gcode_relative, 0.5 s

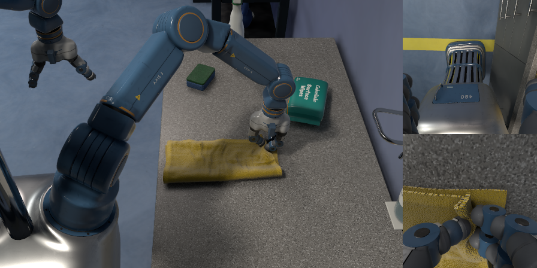R 300 -596 35, 1 9 -100, -10 -99 -9, 0, tips 0 -11 112, 15 10 114, -15 10 115. L 374 -64 260, 0 0 -100, 0 -100 0, 115, tips 0 72 116, 15 -71 117, -15 -71 117. Camera -643 -330 1036, 70 -6 -71, -10 -100 -1

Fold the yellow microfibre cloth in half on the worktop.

T1 G91 G1 X2.9 Y4.1 Z-0.4 A2.2 B-0.1 C0.6 S0.0
